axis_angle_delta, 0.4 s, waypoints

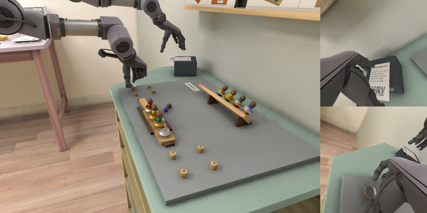R 362 -159 36, 0 0 -100, 68 73 0, 26, tips 15 18 109, 23 75 110, 5 44 74, -11 40 66, -27 38 59. L 622 -25 130, 0 0 -100, -100 0 0, 96, tips 15 12 123, 26 -105 124, 5 -106 125, -16 -106 122, -40 -102 103. Base. Camera 97 -961 351, 39 81 -45, 90 -44 -2

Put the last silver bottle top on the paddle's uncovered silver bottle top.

right position: 0.0 -0.1 -0.4; rotation: 0.80 -0.55 -0.23 0.1; gripper: 2.2; thumb: 0.0 0.4 0.0; index: 0.0 -0.4 0.0; middle: 0.0 0.0 0.0; ring: 0.0 0.0 -0.1; little: 0.0 0.0 0.0
left position: 0.0 0.0 0.0
base: 0.0 0.0 0.0
